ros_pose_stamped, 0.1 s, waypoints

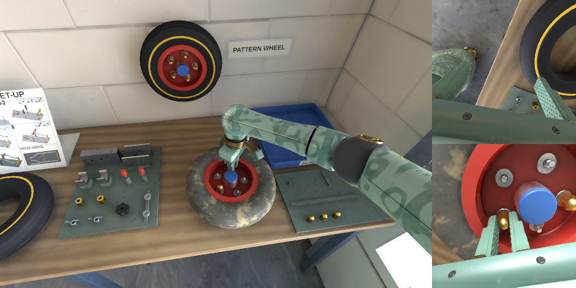R 526 -132 101, 0 0 -100, -75 66 0, 16. L 317 554 200, -1 0 -100, 98 18 -1, 96. Base. Head -9 47. Camera 111 -11 674, 67 -10 -73, -15 -99 0
right_pose: {position: {x: 0.5264, y: -0.1315, z: 0.1009}, orientation: {x: -0.410, y: 0.912, z: -0.002, w: 0.000}}
right_gripper: {position: 0.0163}
left_pose: {position: {x: 0.3173, y: 0.5538, z: 0.2004}, orientation: {x: -0.642, y: -0.767, z: 0.002, w: 0.002}}
left_gripper: {position: 0.0960}
base: {forward: 0.0000, left: 0.0000, turn_left: 0.000}
head: {pan: -0.151, tilt: 0.822}

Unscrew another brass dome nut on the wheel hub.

right_pose: {position: {x: 0.5269, y: -0.1317, z: 0.1008}, orientation: {x: -0.401, y: 0.916, z: -0.002, w: 0.000}}
right_gripper: {position: 0.0263}
left_pose: {position: {x: 0.3172, y: 0.5535, z: 0.2006}, orientation: {x: -0.646, y: -0.764, z: 0.003, w: 0.001}}
base: {forward: 0.0004, left: -0.0005, turn_left: 0.000}
head: {pan: -0.154, tilt: 0.821}
